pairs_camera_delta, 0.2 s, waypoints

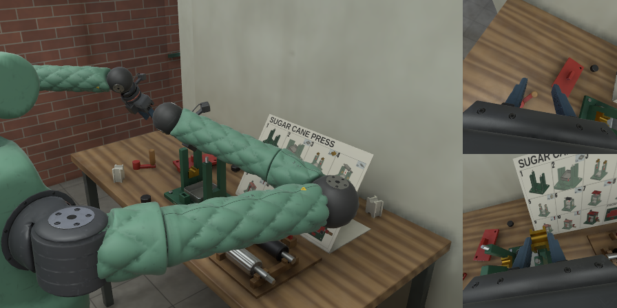R -46 -20 1366, 60 37 70, 62 33 -71, 31. L -301 -136 1668, 37 56 74, 77 26 -58, 50. Base. Camera 784, 0 -91 -42

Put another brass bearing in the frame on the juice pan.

R: position x=-14 y=+4 z=+13 rotation rx=+0.0 ry=+0.1 rz=+0.3 grip=-30 | L: position x=+0 y=+0 z=+0 | base forward=+0 left=+0 turn_left=+0.0
